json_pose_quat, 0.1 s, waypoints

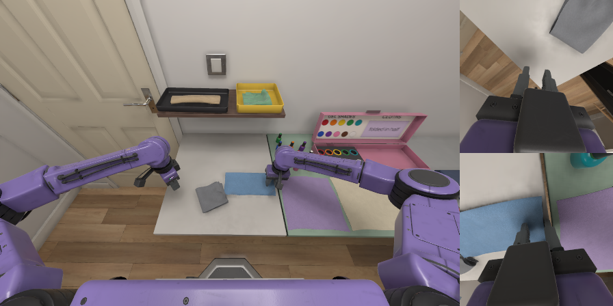R 497 -205 14, 0 5 -100, -5 -100 -5, 33. L 435 229 122, 1 0 -100, -76 -65 0, 30. Base. Head 0 50. Camera 127 0 683, 64 0 -77, 0 -100 0
{"right": {"position": [0.497, -0.205, 0.014], "rotation": [0.024, -0.999, 0.023, 0.000], "gripper": 0.033}, "left": {"position": [0.435, 0.229, 0.122], "rotation": [0.001, -0.908, 0.419, -0.002], "gripper": 0.030}, "base": [0.000, 0.000, 0.000], "head": [-0.001, 0.872]}

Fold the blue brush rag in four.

{"right": {"position": [0.497, -0.202, 0.013], "gripper": 0.029}, "head": [-0.007, 0.870]}
